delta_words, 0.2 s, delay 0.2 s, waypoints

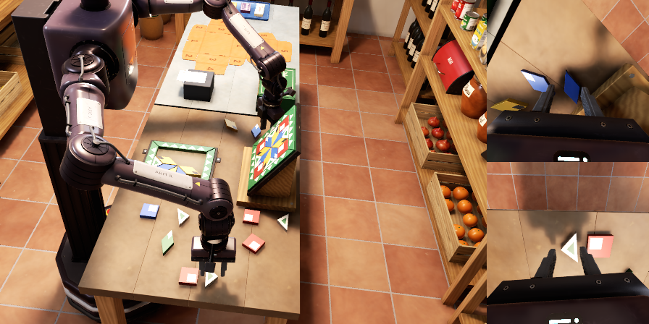R -5 1031 692, 0 100 1, -100 0 -2, 43. L 164 1019 1293, 0 100 0, 50 0 -86, 48. Base. Camera 1073, 5 67 74, 100 -7 0

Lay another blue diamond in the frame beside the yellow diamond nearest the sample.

R up 1 away 1 ccw 1 L away 1 tipaway 0 B499500500
